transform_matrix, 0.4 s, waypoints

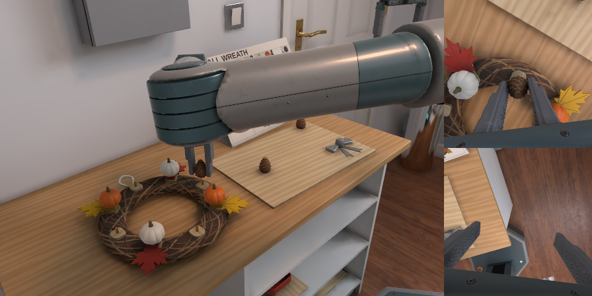R 512 -288 280, -1 0 -100, -34 -94 0, 128. L 524 470 84, 0 0 -100, -78 -63 0, 34. Base. Camera -156 850 576, 73 -48 -49, -57 -82 -5
right matrix: 0.940 -0.340 -0.006 0.512 -0.340 -0.940 -0.002 -0.288 -0.005 0.005 -1.000 0.280; gripper: 0.128
left matrix: 0.630 -0.777 -0.001 0.524 -0.777 -0.630 -0.002 0.470 0.000 0.002 -1.000 0.084; gripper: 0.034
base: 0.000 0.000 0.000

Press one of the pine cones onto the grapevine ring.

right matrix: 0.940 -0.340 -0.007 0.512 -0.340 -0.940 -0.003 -0.288 -0.005 0.005 -1.000 0.280
left matrix: 0.630 -0.777 -0.001 0.524 -0.777 -0.630 -0.001 0.468 0.000 0.002 -1.000 0.073; gripper: 0.018
